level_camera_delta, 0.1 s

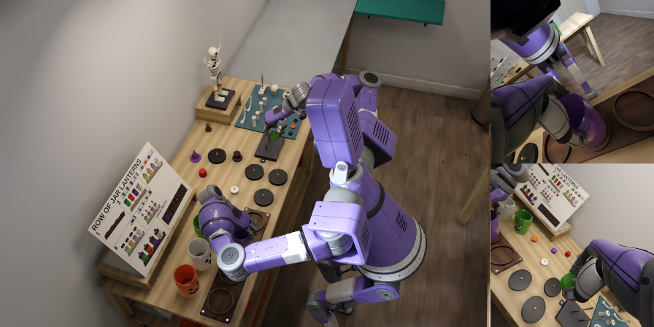R 47 1248 1186, 0 100 0, -100 0 2, 19, tips 14 23 125, 16 68 125, 6 45 63, -10 43 56. L -97 1428 839, -1 100 1, -97 -1 26, 74, tips 16 -4 125, 21 -92 126, 4 -93 125, -12 -89 122. Base. Camera 1552, -4 77 64, 100 6 0

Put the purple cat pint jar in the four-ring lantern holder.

R500500500500500500485t501514497i501488497m500500501r500500500 L500508500500500500485t500472497i499516500m501511499r500501500 B500500500
